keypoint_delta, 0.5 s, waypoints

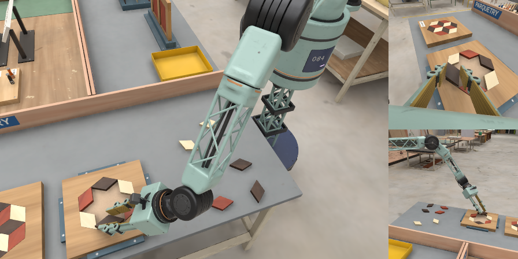R -229 859 342, -75 66 10, 19 7 98, 46. Base. Camera 928, 4 76 65, 100 -5 0

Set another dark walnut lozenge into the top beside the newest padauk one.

R499506500508507510504504492 B500500500
